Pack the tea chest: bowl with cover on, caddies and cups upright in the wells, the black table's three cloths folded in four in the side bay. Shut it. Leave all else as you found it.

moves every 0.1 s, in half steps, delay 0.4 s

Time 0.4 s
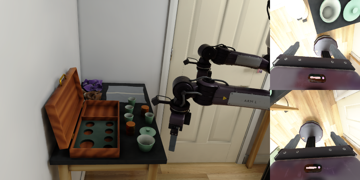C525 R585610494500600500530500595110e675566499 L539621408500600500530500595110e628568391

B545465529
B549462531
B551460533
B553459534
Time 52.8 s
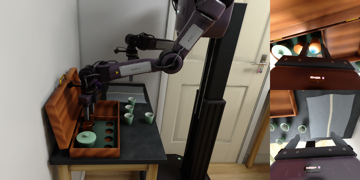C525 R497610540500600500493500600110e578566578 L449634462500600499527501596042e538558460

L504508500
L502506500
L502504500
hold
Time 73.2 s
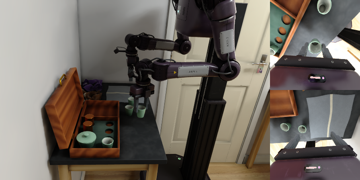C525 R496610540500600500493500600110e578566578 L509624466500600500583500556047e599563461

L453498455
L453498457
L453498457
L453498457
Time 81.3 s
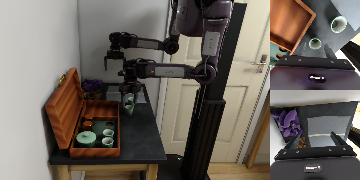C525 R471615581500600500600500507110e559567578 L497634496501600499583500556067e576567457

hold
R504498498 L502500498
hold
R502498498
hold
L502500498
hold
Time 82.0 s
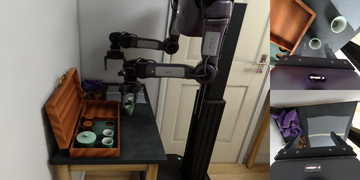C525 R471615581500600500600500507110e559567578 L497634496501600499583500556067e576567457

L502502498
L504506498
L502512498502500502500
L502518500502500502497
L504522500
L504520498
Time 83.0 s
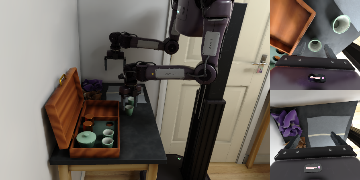C525 R471615581500600500600500507110e559567578 L497639496500600500583500556067e576567456

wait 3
L500500500500500500496
hold
L502498500500500500496
hold
L502500498500500500496
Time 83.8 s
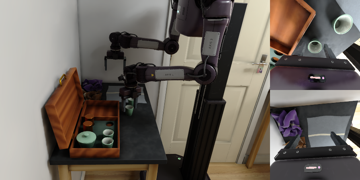C525 R471615581500600500600500507110e559567578 L497641496500600500583500556064e576567456

L502500498
L502498498500500500496
hold
hold
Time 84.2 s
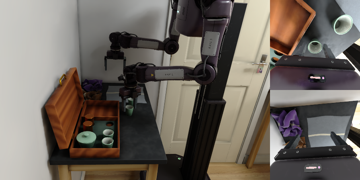C525 R471615581500600500600500507110e559567578 L497641496500600500583500556060e575567456

hold
L502500500500500502496
hold
L500498498502500500496
hold
L502500500500500500496
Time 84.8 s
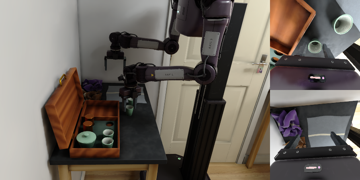C525 R471615581500600500600500507110e559567578 L497641496500600500583500556056e575567456

hold
L502500500500500500496
L502500498500500500505
hold
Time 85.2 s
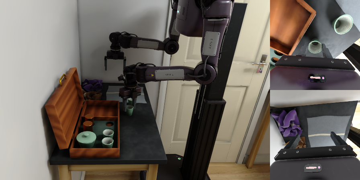C525 R471615581500600500600500507110e559567578 L497641496500600501583500556048e576567456

hold
L502492498
L502480498
L502462500
L504450500
L502442498
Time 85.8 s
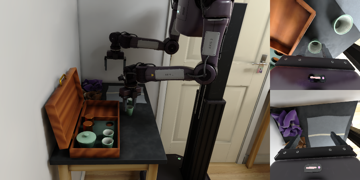C525 R471615581500600500600500507110e559567578 L497640496500600500583500556046e576567456

L497440490
L488458471
L477480452
L472492440
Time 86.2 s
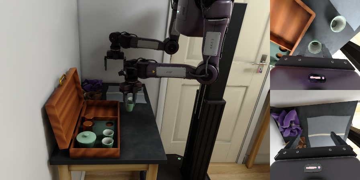C525 R471615581500600500600500507110e559567578 L497633496499600500583500556046e578567457

R502498498 L472496438
L472500438
L472500440
L472498440
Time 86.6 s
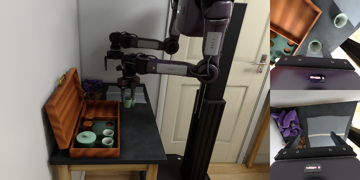C525 R471615581500600500600500507110e559567578 L493624489500600500583500556046e579567460

L472498440
L472498440
L472498440
L472498438
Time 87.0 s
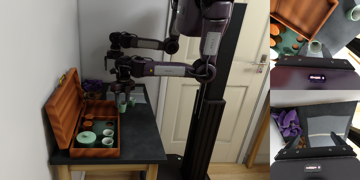C525 R471615581500600500600500507110e559567578 L487624475500600500583500556046e576568462

L474500438
L474504442
L476510446
L486526465
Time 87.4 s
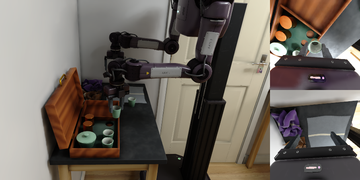C525 R471615581500600500600500507110e559567578 L480624462500600500583500556046e570567462

L497542486
L500536498498500500500
L502522500
L502510500
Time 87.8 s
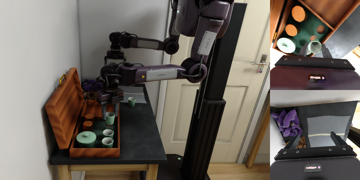C525 R471615581500600500600500507110e559567578 L474626450500600500583500556046e563567459

hold
L502498500
hold
hold
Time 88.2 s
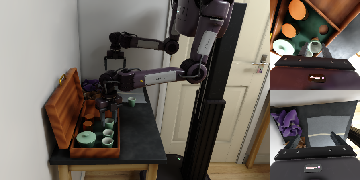C525 R471615581500600500600500507110e560567578 L474634449500600500583500556046e562566455

hold
L502500500
R502498500 L502504500
L502506500
L502508500
L502508500
L502508500
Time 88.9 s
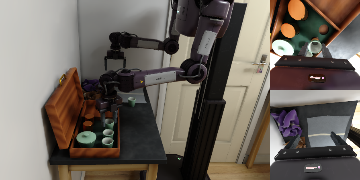C525 R471615581500600500600500507110e559567578 L474634449500600500583500556046e562566455

L502508502
L502506502
L502506500
L502508500
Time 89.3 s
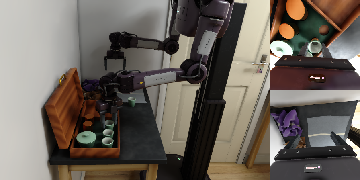C525 R471615581500600500600500507110e559567578 L474636449500600500583500556046e562566454

L502506500
hold
L502498500
hold
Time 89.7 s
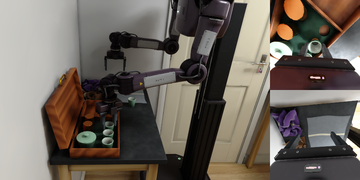C525 R471615581500600500600500507110e559567578 L474638449500600500583500556046e562566454

hold
hold
hold
hold
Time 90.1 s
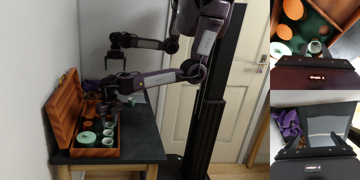C525 R471615581500600500600500507110e559567578 L474639449500600500583500556046e561566454

L502498500500500500510
L502498500500500500509
hold
hold
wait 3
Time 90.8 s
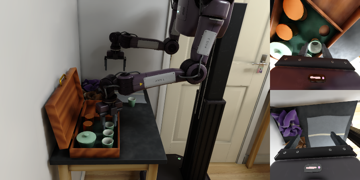C525 R471615581500600500600500507110e559567578 L474639449500600500583500556048e561566454

hold
L502490500
L502476500
L502458500
L504448504
L510450523
L517460543500500500503
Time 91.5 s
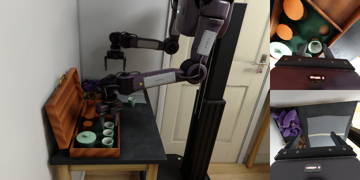C525 R471615581500600500600500507110e559567578 L474638449500600500583500556055e562566454

L524476560
L527494570
L529500572
L527500570502500500504
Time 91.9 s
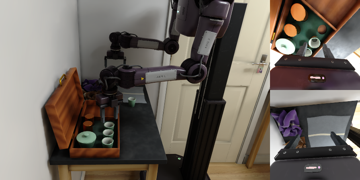C525 R471615581500600500600500507110e559567578 L475628451500600500583500556055e563567458

L527502570
L527500572
L529500570
L529500570
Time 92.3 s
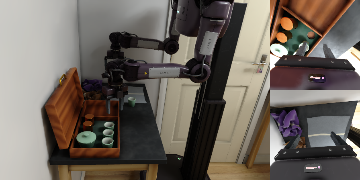C525 R471615581500600500600500507110e559567578 L480625466500600499583500556058e569567461

L529502572
L529502572500502500503
L529500570
L527500570502500500505
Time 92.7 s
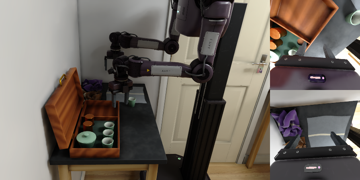C525 R471615581500600500600500507110e559567578 L486625482500600500583500556060e573568461

L527500570
L529500570500500500506
L529500570
L525504568
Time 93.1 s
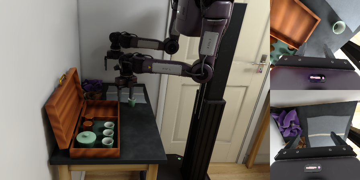C525 R471615581500600500600500507110e559567578 L492626498500600500583500555060e574568461

L521522552
L514536531502500500500
L507536513
L504524502
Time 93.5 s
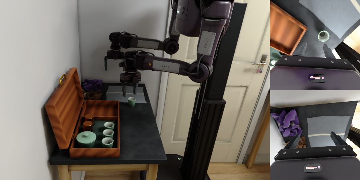C525 R471615581500600500600500507110e559567578 L497626513500600500583500556066e571567462

L502512498
hold
hold
hold
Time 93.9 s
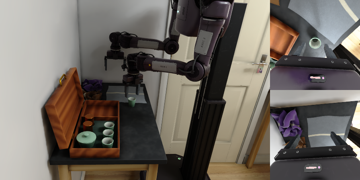C525 R471615581500600500600500507110e559567578 L500633522500600500583500556066e569567463

L502502498
L502506498
L502512498
L502516498
L502518498
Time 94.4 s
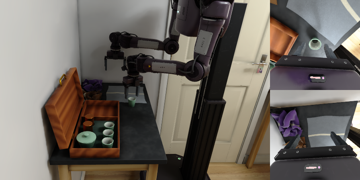C525 R471615581500600500600500507110e559567578 L500634522500600500583500556066e568567463

L502518498
L504514498
L504508498
hold
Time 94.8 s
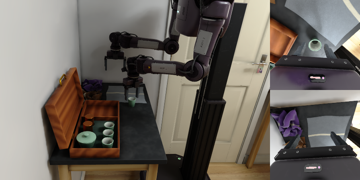C525 R471615581500600500600500507110e559567578 L500637521500600500583500556066e568567463

hold
hold
L502498500500500500496
hold
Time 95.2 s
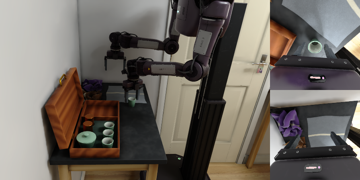C525 R471615581500600500600500507110e559567578 L500640521500600500583500556066e567567463

L500500498500500500496
L502500498
hold
L502498498500500500496
hold
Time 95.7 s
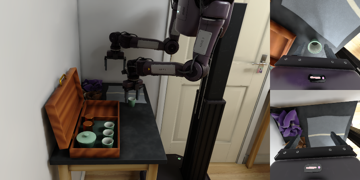C525 R471615581500600500600500507110e559567578 L501640522500600500583500556066e567567463

L502498498500500500496
L502498500500500500496
hold
L502500498500500500496
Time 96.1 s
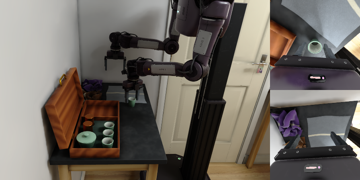C525 R471615581500600500600500507110e559567578 L500640521500600500583500556062e567567463

hold
L502498498500500500496
hold
L502498498500500502496
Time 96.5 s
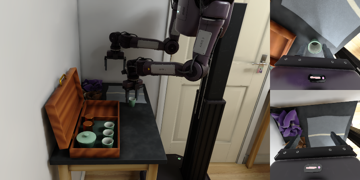C525 R471615581500600500600500507110e559567578 L500640522500600500583500556054e567567463

hold
L500498498500500500496
L500498500500500500505
L502500500
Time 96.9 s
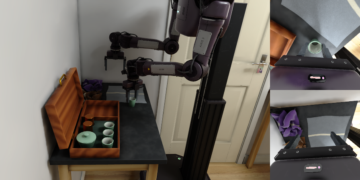C525 R471615581500600500600500507110e559567578 L501640522500600500583500556047e567567463

hold
hold
L502490498
L502480496
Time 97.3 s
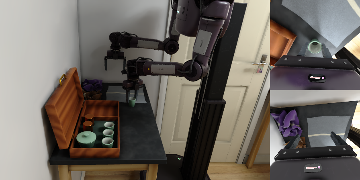C525 R471615581500600500600500507110e559567578 L500640522500600500583500556046e567567463

L502466496
L502452498
L500442496
L499440490
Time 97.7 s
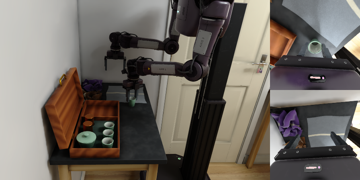C525 R471615581500600500600500507110e559567578 L500639522500600500583500556046e567567463

L490458473
L481478455
L476492442
L474496440
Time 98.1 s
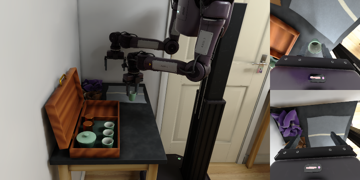C525 R471615581500600500600500507110e559567578 L500628521500600500583500556046e569567463

L474498440500498500500
L474498440
L474500442
L474500442
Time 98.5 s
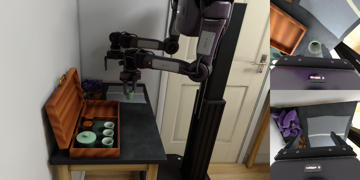C525 R471615581500600500600500507110e559567578 L496624511500600500583500556046e572567463

L474498442
L474498440
L474498440
L474498440
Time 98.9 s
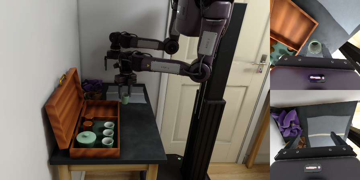C525 R471615581500600500600500507110e559567578 L490624500500600500583500556046e572567462

L476498442
L474498442
L474498440
L474500440
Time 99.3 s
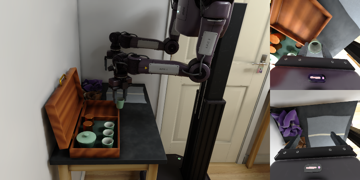C525 R471615581500600500600500507110e559567578 L483624485500600500583500556046e570567462

L476506444
L479514450
L486528467
L497540486
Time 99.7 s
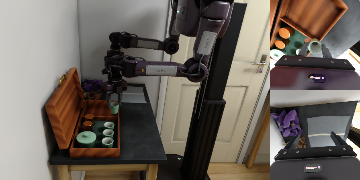C525 R471615581500600500600500507110e559567578 L478624474500600500583500556046e567567462

L502534498
L502522500
hold
L502502500
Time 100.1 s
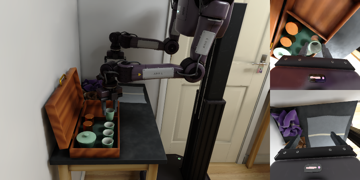C525 R471615581500600500600500507110e559567578 L473629463500600500583500556046e562567460

hold
hold
L502498500502500500500
L502502500
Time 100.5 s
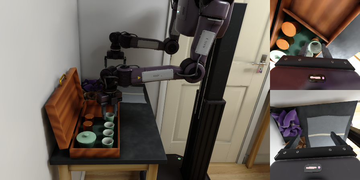C525 R471615581500600500600500507110e560567578 L473634463500600500583500556046e562566457

L502506500
L502506500
L502508500
L502508500
L502506500
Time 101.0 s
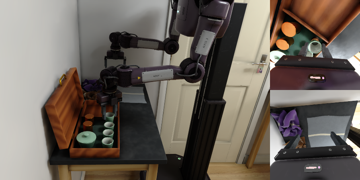C525 R471615581500600500600500507110e559567578 L473634464500600501583499556046e561566458

L502506500
L502508500
L502508500
L502506500
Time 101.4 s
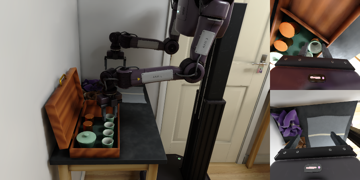C525 R471615581500600500600500507110e559567578 L473636464500600501583499556046e561566457

L502502500
L502500500
hold
hold
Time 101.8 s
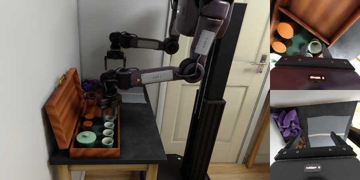C525 R471615581500600500600500507110e559567578 L473638464500600501583499556046e561566457

L502500500500500500510
L502500500500500500509
hold
hold
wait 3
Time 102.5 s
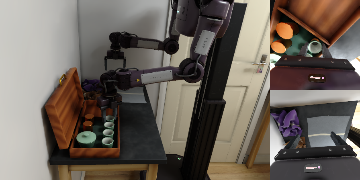C525 R471615581500600500600500507110e559567578 L473638464500600500583500556046e560566456

hold
R504500500500500500496 L502488500
R508504503500500500485 L502474500
R514508505 L502456500
R520510505500500500475 L504444506
R524514508 L510450529500506500500
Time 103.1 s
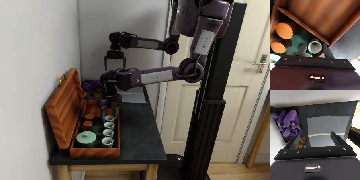C525 R471615581500600500600500507110e559567578 L473639464500600501583499556055e561566456

R526514508500500500487 L516464553500512500497
R522512505 L519482569500514500500
R518510505500500500495 L521496576500514500500
R516510505 L523502580500516500500
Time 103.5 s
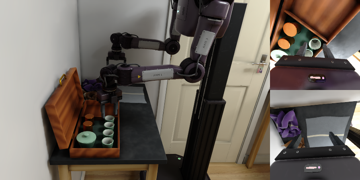C525 R473617582500600500600500507092e562567577 L473630464500600501583500556055e562567459

R518510505500500500494 L521504578500516500496
R518510503 L521504578500516500500
R520510503500500500494 L521502578500516500500
R520510503 L523502578502516500500
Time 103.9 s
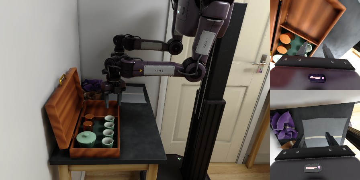C525 R477620583500600500600500507074e566567576 L477625478500600500588500548052e564567462

R518510505502500502494 L523502578502516500497
R518512505 L521502578500516500500
R520510503500500500494 L521502578500516500500
R518510503 L521504578500516500500
